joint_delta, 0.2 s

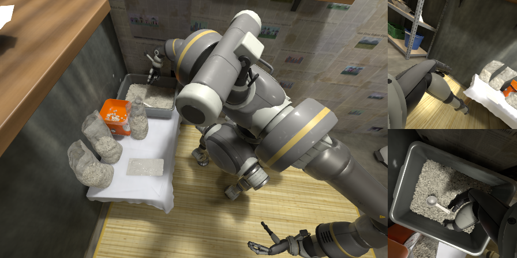R joints -10 35 52 71 97 -56 77, 254 -659 198, 79 28 -55, -44 -38 -81, 26, tips 13 19 105, 20 58 106, 5 59 105, -8 34 56, -18 33 50. L joints -3 63 -15 85 17 62 88, 374 348 203, 13 -93 -33, -99 -12 -6, 81, tips 13 10 103, 18 -89 104, 3 -89 105, -11 -90 102, -24 -88 86. Torso joints 12. Camera 642 179 1030, -39 -38 -84, -77 63 7

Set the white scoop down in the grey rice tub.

R488498513509506492501501t500499500i500500500m500501500r500500499l500500500
